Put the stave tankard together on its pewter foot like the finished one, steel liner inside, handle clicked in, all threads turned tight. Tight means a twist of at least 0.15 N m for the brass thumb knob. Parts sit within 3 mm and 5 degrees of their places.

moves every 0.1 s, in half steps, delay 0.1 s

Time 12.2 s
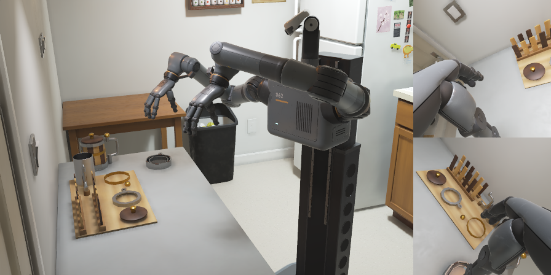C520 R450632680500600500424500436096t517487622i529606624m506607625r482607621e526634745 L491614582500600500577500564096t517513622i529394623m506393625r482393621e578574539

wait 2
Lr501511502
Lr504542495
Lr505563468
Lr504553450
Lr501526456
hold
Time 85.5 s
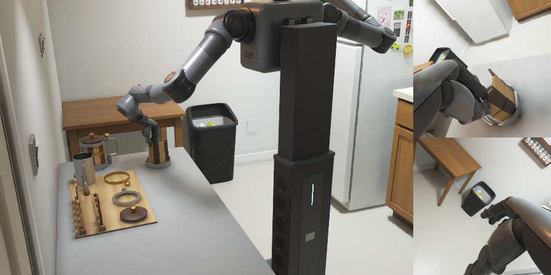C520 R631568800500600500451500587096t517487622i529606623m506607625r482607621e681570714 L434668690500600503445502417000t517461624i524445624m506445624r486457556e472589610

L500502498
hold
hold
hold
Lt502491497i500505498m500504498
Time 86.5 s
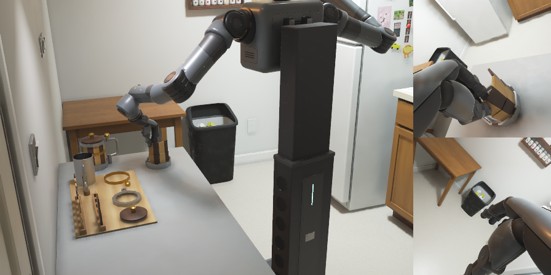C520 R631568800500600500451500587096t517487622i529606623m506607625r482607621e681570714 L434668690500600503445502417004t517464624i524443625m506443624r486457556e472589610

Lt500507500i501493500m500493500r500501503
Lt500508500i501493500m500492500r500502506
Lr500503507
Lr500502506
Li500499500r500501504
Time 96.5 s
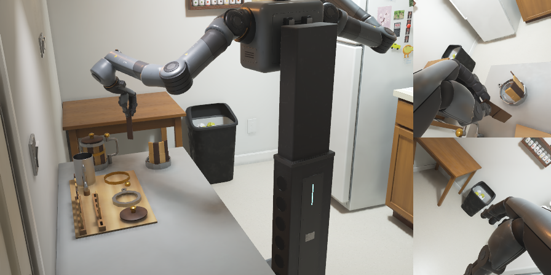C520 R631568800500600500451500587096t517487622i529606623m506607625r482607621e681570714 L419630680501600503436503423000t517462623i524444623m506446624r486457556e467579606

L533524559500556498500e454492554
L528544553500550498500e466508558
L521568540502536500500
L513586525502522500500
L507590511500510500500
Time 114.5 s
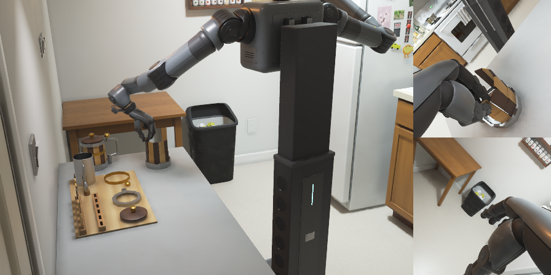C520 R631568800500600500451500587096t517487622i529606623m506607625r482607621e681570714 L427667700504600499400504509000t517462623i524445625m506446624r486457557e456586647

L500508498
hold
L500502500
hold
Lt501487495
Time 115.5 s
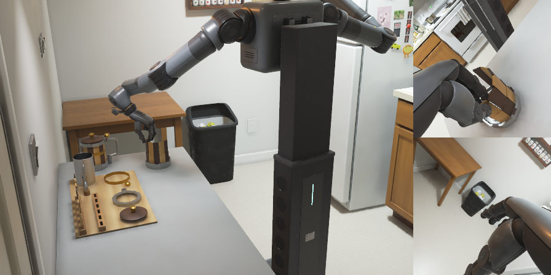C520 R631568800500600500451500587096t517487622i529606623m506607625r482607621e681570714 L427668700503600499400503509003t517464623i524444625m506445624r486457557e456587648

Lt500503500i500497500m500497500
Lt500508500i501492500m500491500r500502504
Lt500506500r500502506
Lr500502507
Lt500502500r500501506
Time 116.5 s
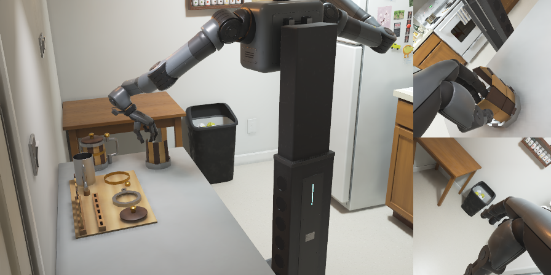C520 R631568800500600500451500587096t517487622i529606623m506607625r482607621e681570714 L427669700503600499400503509020t517472623i525435625m506435624r487460566e456587648

L500498500
L500486500
L500466500
L495458492502488500500
L490460481502470500500
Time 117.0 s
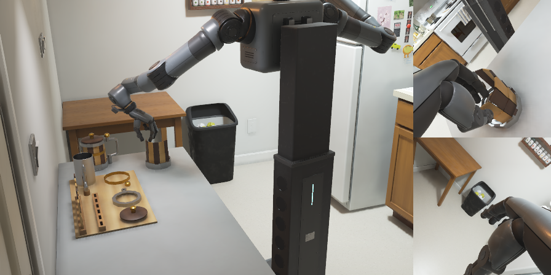C520 R631568800500600500451500587096t517487622i529606623m506607625r482607621e681570714 L427663700503600500400503505020t517472623i525435625m506435624r487460567e455585643

L484472470504454500500
L480486464506444499500
L478494462504438502500e512486426
L480498464504438502500e516484426
L480498466504438502500
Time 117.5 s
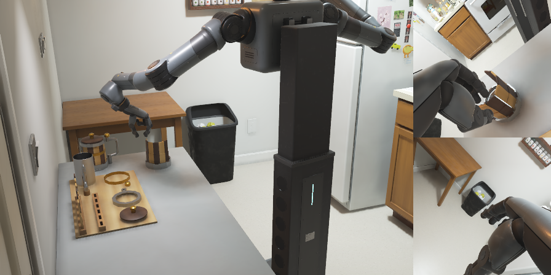C520 R631568800500600500451500587096t517487622i529606623m506607625r482607621e681570714 L422658692501600504409503460020t517472623i525435625m506435624r487460567e457581624

L480498466504438504500
L480500464505440506500
L482500464505440506500
L482500464502438504500
L480500464502438504500
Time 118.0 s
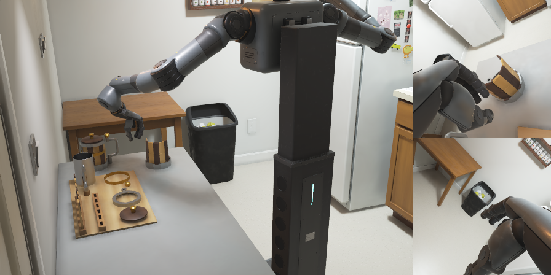C520 R631568800500600500451500587096t517487622i529606623m506607625r482607621e681570714 L416658681494600506452503412020t517472623i525435625m506435624r487460567e466578606

L480500466503440506500
L480500468501440506500
L480500466499438506500e530474458
L480500464499438506500
L478500464499440506500
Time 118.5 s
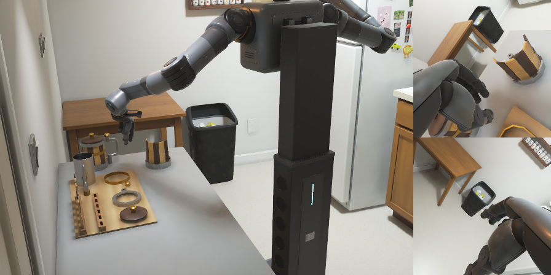C520 R631568800500600500451500587096t517487622i529606623m506607625r482607621e681570714 L409658671486599501509502400020t517472623i525435625m506435624r487460567e476572593

L476500464499440506500e548522479
L474498463499438506500e567558490
L473500457497438508500
L471500453493438507500
L466500451493438507500
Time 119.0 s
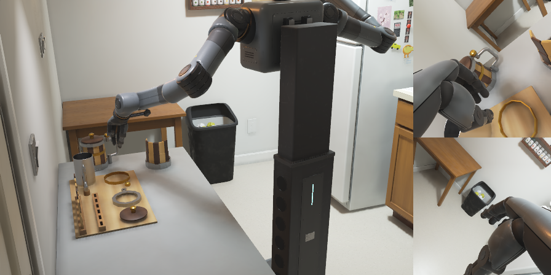C520 R631568800500600500451500587096t517487622i529606623m506607625r482607621e681570714 L403657661484598491557502418020t517472623i525435625m506435624r487460567e492586592

L462502448493440507500
L461504442491440505500
L459502438488440503500
L456502434488440503500
L452502431486442502500
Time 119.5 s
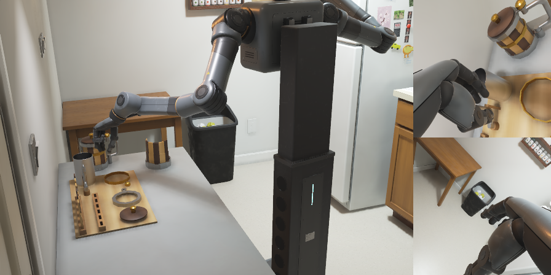C520 R631568800500600500451500587096t517487622i529606623m506607625r482607621e681570714 L391657642490596475594502467020t517472623i525435625m506435624r487460567e498600604

L450502427486444500500
L447500423486446500500
L445502420486446500500
L449506423486450498500
L454512433488458497500
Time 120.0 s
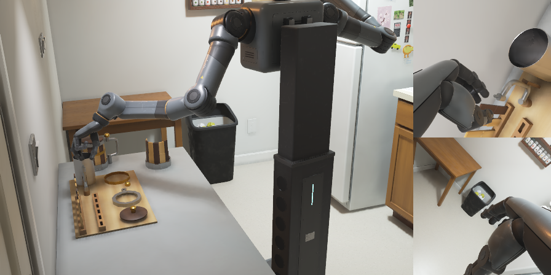C520 R631568800500600500451500587096t517487622i529606623m506607625r482607621e681570714 L377657621506593463599500517020t517472623i525435625m506435624r487460567e485603617

L466518449492470497500
L481526470494482497500
L492522487496492498500
hold
hold
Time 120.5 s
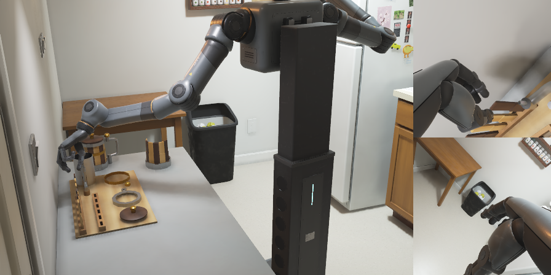C520 R631568800500600500451500587096t517487622i529606623m506607625r482607621e681570714 L372662613514591460595500532020t517472623i525435625m506435624r487460567e476600623

hold
L500504500
L500518500
L500530500t500499501i500503500m500502501
L500532500t500497501i500504500m500504501
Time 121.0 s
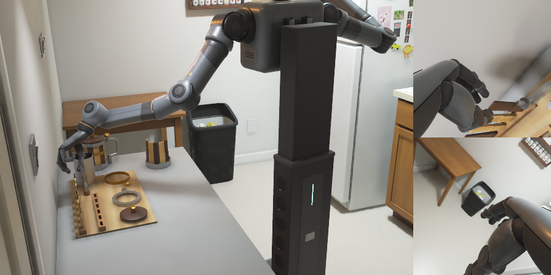C520 R631568800500600500451500587096t517487622i529606623m506607625r482607621e681570714 L373665613514591460595500532020t517472623i525435625m506435625r487460567e476601625

L500526500t500499500i500501500m500501500
L500516502t500494498i500504499m500503498r500500499
Lt500498500i500501500m500501500r500500501
L502500500m500501500r500500501
Li500502501m500501501r500500501
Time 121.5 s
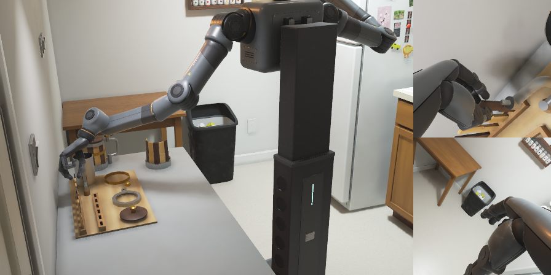C520 R631568800500600500451500587096t517487622i529606623m506607625r482607621e681570714 L373669613514591460595500532012t517467623i525439625m506438624r487460567e475601626

Lt500496500i500505500m500505500
Lt500495500i499506500m500505500
Lt500494500i499507500m500506500
Lt500495500i499506500m500506500
Lt500500499i500502499m500506500
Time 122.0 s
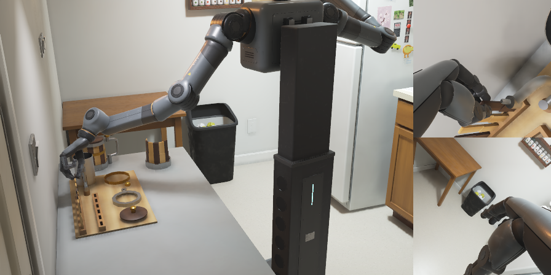C520 R631568800500600500451500587096t517487622i529606623m506607625r482607621e681570714 L373669613514591460595500532003t517464624i524445626m506445625r487460567e475601626

Lt501493498i500504498m500502498r500500499
Lt502487495i500506497m500503497r500500497
Lt502481494i499508497m500504497
Lt502483494m500505497r500500497
Li499509497m500506497r500500497
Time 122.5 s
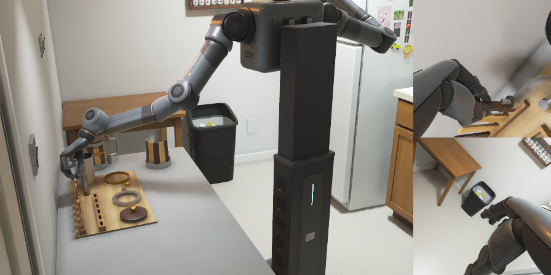C520 R631568800500600500451500587096t517487622i529606623m506607625r482607621e681570714 L373669613514591460595500532000t517462623i524446625m506445624r487460565e475601626

L500500500t502485495r500500497
Li499510496r500500497
hold
Lr500500497
hold
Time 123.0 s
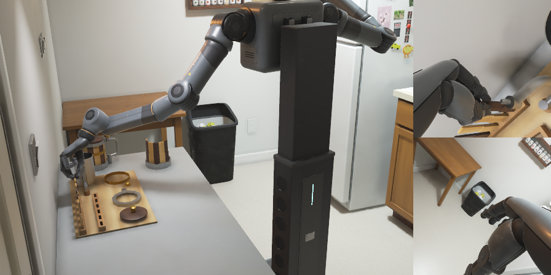C520 R631568800500600500451500587096t517487622i529606623m506607625r482607621e681570714 L373669613514591460595500532000t517462623i524446625m506445624r487460560e475601626

hold
L500478500r500499498
L500452500e507496475
L500428502e508492467
L500410504500502500500r500499499
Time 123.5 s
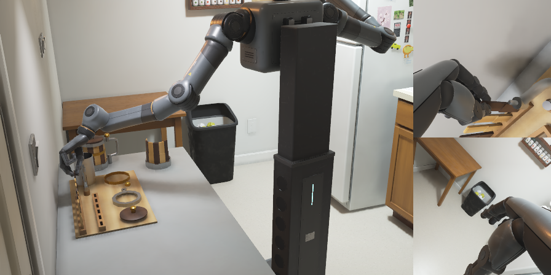C520 R631568800500600500451500587096t517487622i529606623m506607625r482607621e681570714 L373662613514591460595500532000t517462623i524446625m506445624r487459557e477600622

L501398510500508500500
L504398520500514498500
L506406538500526498500
L508418555500538500500
L510446571500548500500
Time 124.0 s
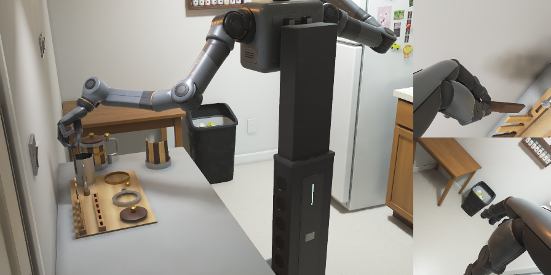C520 R631568800500600500451500587096t517487622i529606623m506607625r482607621e681570714 L374634621505591458599500512000t517462623i524446625m506445624r487458557e480598614

L513476581500556500500
L515494583500560500500
L515500579500560500500e515488472
L517502577502560498500
L518502574502560500500
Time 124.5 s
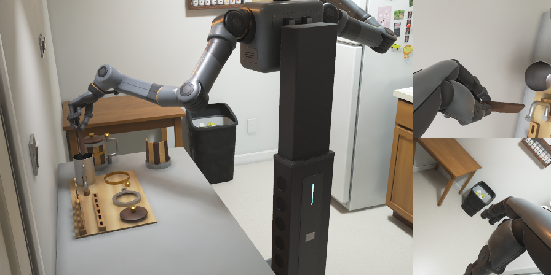C520 R631568800500600500451500587096t517487622i529606623m506607625r482607621e681570714 L377630641484590460593500463000t517462623i524446625m506445624r487458557e484596607

L520502570502562500500
L522502566502562500500
L521502562502562500500
L523502558502562500500
L524502554502562500500
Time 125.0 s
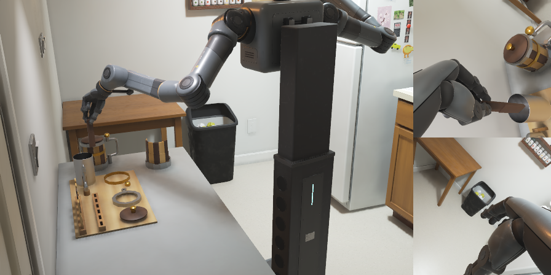C520 R631568800500600500451500587096t517487622i529606623m506607625r482607621e681570714 L382630660464590476557500418000t517462623i524446625m506445624r487458557e483588599

L526502551502564498500
L528502549502564498500
L527502545502562500500
L527500541502562500500e470472505
L529500539502562498500e472488515
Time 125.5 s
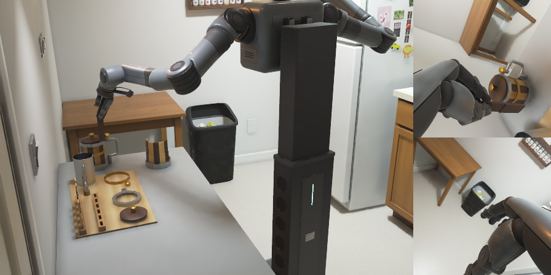C520 R631568800500600500451500587096t517487622i529606623m506607625r482607621e681570714 L390631676457590503494501400000t517462623i524446625m506445624r487458557e476576596

L528500535502564498500
L530500533502564498500
L530498531502562498500
L531500529500562498500
L533500528500564498500
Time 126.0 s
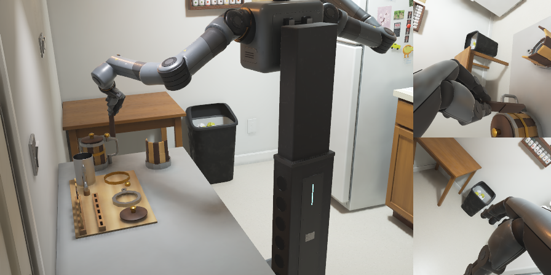C520 R631568800500600500451500587096t517487622i529606623m506607625r482607621e681570714 L400631686467590527439501421000t517462623i524446625m506445624r487458557e468576603

L531498529500564498500
L531500527500562500500
L533500526500562500500
L533500528500562498500
L531500529500562498500
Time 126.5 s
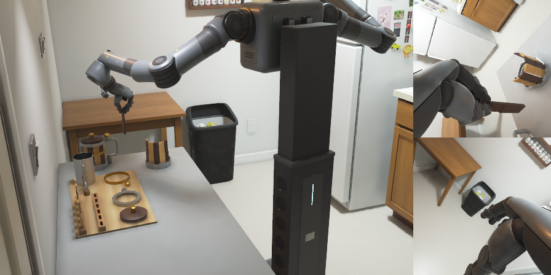C520 R631568800500600500451500587096t517487622i529606623m506607625r482607621e681570714 L409630694486590541407501464000t517462623i524446625m506445624r487458557e458576616

L534500530500562498500
L534500530500562500500
L534500530500564500500e475494561
L534506530500562500500e470480560
L532520531500558500500e472478559
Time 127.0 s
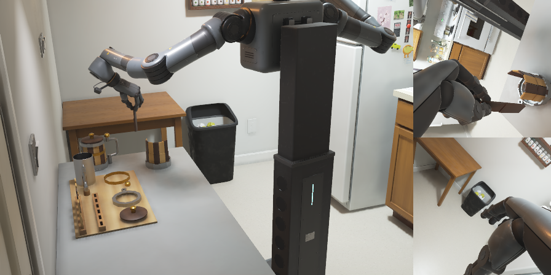C520 R631568800500600500451500587096t517487622i529606623m506607625r482607621e681570714 L420631703515590541405502530000t517462623i524446625m506445624r487458557e451574633

L529540527498552500500e481488561
L520568518498536500500e492506555
L511588509500520500500e503524548
L504594504
L500588500500502500500
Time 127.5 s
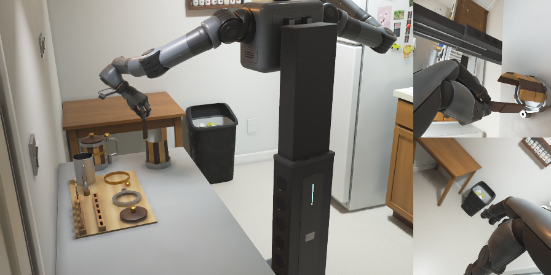C520 R631568800500600500451500587096t517487622i529606623m506607625r482607621e681570714 L425648707526590534418503557000t517462623i524446625m506445624r487458557e450578647

L500568498
L500546500
L502524500
hold
hold
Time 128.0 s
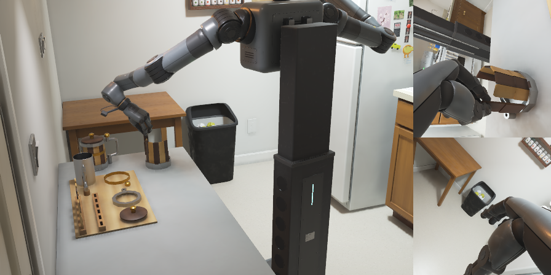C520 R631568800500600500451500587096t517487622i529606623m506607625r482607621e681570714 L425661707527590534418503557000t517462623i524446625m506445624r487458557e453582653

hold
hold
L502502498
L508502495
L509502495
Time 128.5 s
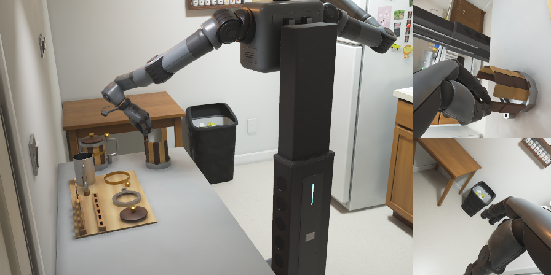C520 R631568800500600500451500587096t517487622i529606623m506607625r482607621e681570714 L426662707526590534418503557000t517462623i524446625m506445624r487458557e453582652

L509502493
L509504495
L508508495
L504510498
L502512500
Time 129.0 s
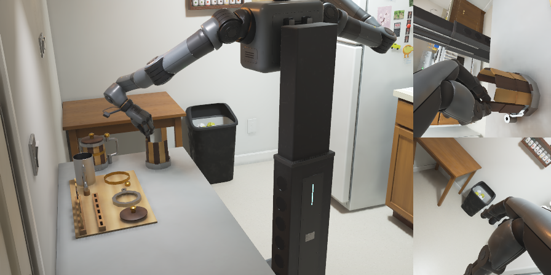C520 R631568800500600500451500587096t517487622i529606623m506607625r482607621e681570714 L428663705526590534418503557000t517462623i524446625m506445624r487458557e453583650

L500510500
hold
L498502500
L498506500
L500508500
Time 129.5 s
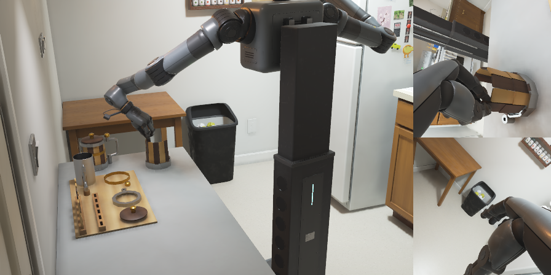C520 R631568800500600500451500587096t517487622i529606623m506607625r482607621e681570714 L428665705526590534418503557000t517462623i524446625m506445624r487458557e454584651

L500510500
L500512500
L500512500
L500510498
L500510498
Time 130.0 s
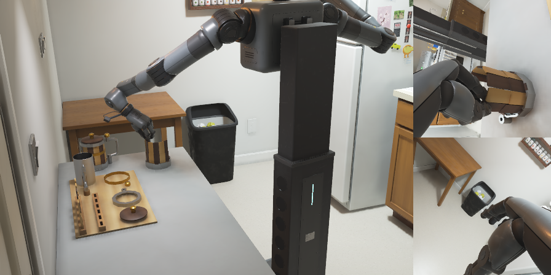C520 R631568800500600500451500587096t517487622i529606623m506607625r482607621e681570714 L428668705526590534418503557000t517462623i524446625m506445624r487458557e454585653

L500510500
hold
L502502500500502500500
hold
hold
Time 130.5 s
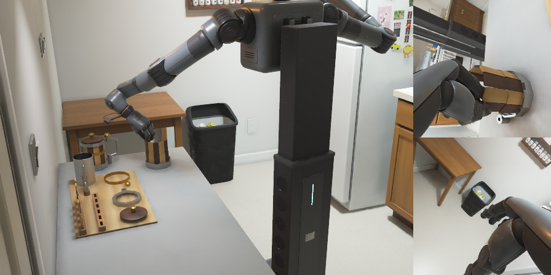C520 R631568800500600500451500587096t517487622i529606623m506607625r482607621e681570714 L428669705527590534418503557000t517462623i524446625m506446624r487458557e455585654

hold
Lt502487495i499508497m500505498r500499500
Lt501494498i500503499m500502499
Lt500501500i500499500m500499500r500501500
Lt500501500i500499500m500499500r500501500
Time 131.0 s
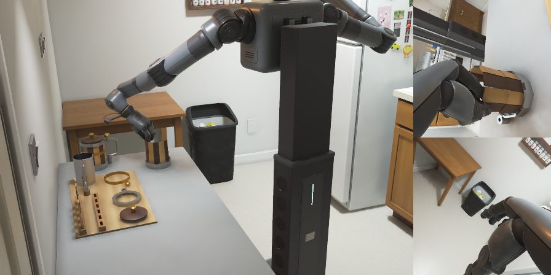C520 R631568800500600500451500587096t517487622i529606623m506607625r482607621e681570714 L428669705527590534418503557002t517463623i524445625m506445625r486457557e455585654

Lt500502500i500498500m500498500
Lt500502500i500498500m500498500
Lt500504500i500495500m500496500
Lt500508500i501491500m500492500r500501505
Lt500506500r500500506
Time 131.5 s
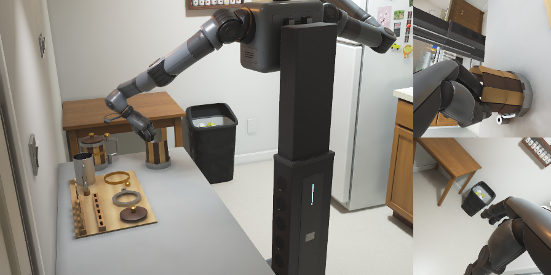C520 R631568800500600500451500587096t517487622i529606623m506607625r482607621e681570714 L428669705527590534418503557012t516468624i525439625m506440624r487459557e455585654

Lm500495500r500500507
Lr500501505
Lm500499500r500501504
hold
hold
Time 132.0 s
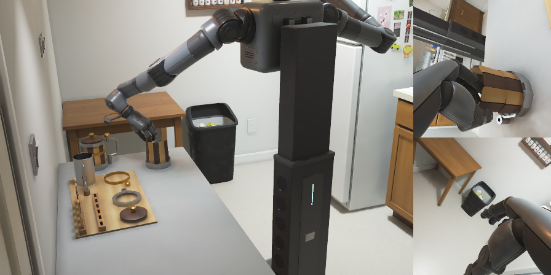C520 R631568800500600500451500587096t517487622i529606623m506607625r482607621e681570714 L428669705527590534418503557021t516471624i525434625m506435625r487460566e455585654

Lr500500501
hold
L500498498
L500482498
L500462498500498500500
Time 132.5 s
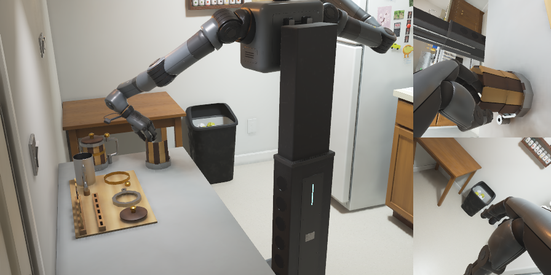C520 R631568800500600500451500587096t517487622i529606623m506607625r482607621e681570714 L428669705527590534418503557021t516472624i525434625m506435625r487460567e454585653

L499444488500488502500
L499436472498476502500
L499446454496460500500e493462404
L499468442496446500500
L499486436494440501500
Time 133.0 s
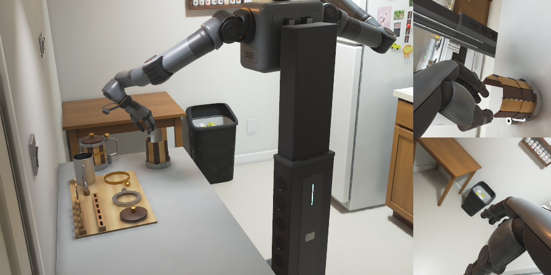C520 R631568800500600500451500587096t517487622i529606623m506607625r482607621e681570714 L427654696514592537405502531021t516472624i525434625m506435625r487460567e453576630

L499496434494440501500
L499500436494438501500
L499500438494438499500
L497498438494440499500e528454430
L497500436494440499500e529450436
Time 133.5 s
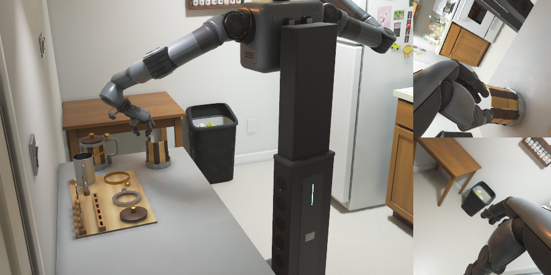C520 R631568800500600500451500587096t517487622i529606623m506607625r482607621e681570714 L426654680494594534402502478021t516472624i525434625m506435625r487460567e460565607

L495500438496440498500e532454442
L493500438496440496500
L491500439496440496500
L489502441496440496500
L486500443495440494500e534470464
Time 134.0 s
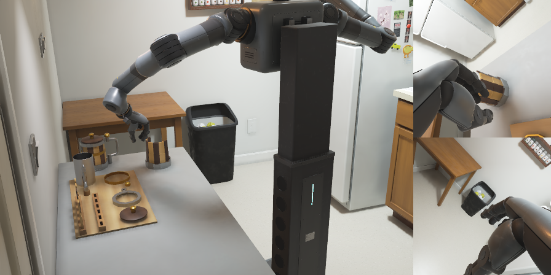C520 R631568800500600500451500587096t517487622i529606623m506607625r482607621e681570714 L423654661479596520435502424021t516472624i525434625m506435625r487460567e470555592

L484500445495438494500e529466471
L480500446495440494500e527472475
L478500446497440494500e533488474
L474500449499440494500e532490476
L472500449499440494500e532494478
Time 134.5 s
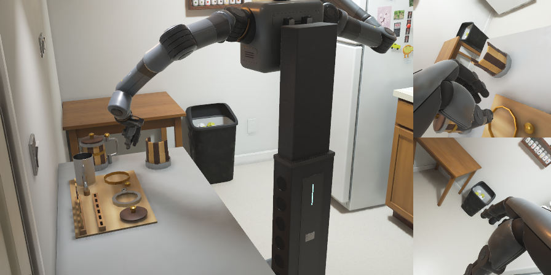C520 R631568800500600500451500587096t517487622i529606623m506607625r482607621e681570714 L418654647478597505482502402021t516472624i525434625m506435625r487460567e478549585

L470500449499438494500e526496483
L468500451499438494500e519488488
L466502451499440494500e517498490
L465502454501442494500e519504490
L463500456504444496500e523518489
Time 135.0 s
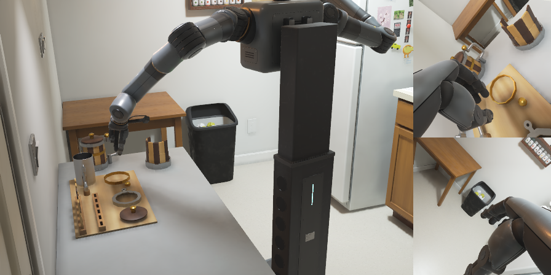C520 R631568800500600500451500587096t517487622i529606623m506607625r482607621e681570714 L409654633485599494539501408021t516472624i525434625m506435625r487460567e484548581

L459500460504444496500e545560487
L457500459504442496500e559594491
L455502455504440496500e553600504
L453502455504438496500
L451502457504438498500
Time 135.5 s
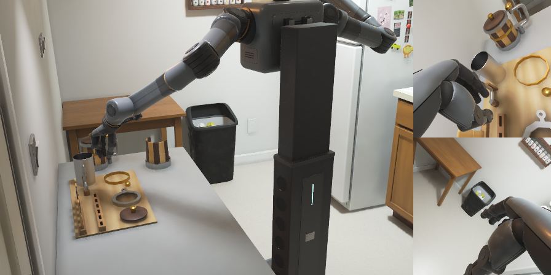C520 R631568800500600500451500587096t517487622i529606623m506607625r482607621e681570714 L396653620495600494585501447021t516472624i525434625m506435625r487460567e495569581

L451502457504438498500
L451502457504438498500
L451502455504440500500
L451504455504440500500
L455510459504442500500
